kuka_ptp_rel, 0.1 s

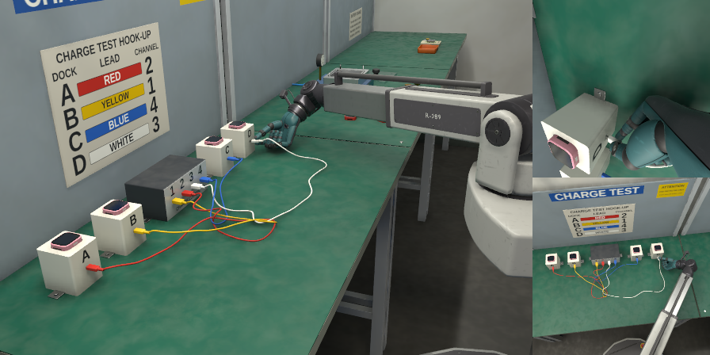R joints 51 83 257 54 -88 76, 671 -438 46, 69 72 1, 7 -6 -100, 0, tips 17 42 123, 16 58 122, 6 33 71, -8 29 64, -17 31 57. Torso joints 568. Base. Camera 392 1086 590, 15 -90 -40, -99 -15 -3

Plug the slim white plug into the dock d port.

PTP_REL {A1 -0.04, A2 -0.17, A3 -2.5, A4 0.53, A5 0.72, A6 0.63}
SET_thumb({thumb_x 0.0, thumb_y 2.7, thumb_z -2.0})
SET_index({index_x 0.5, index_y -2.9, index_z -1.5})
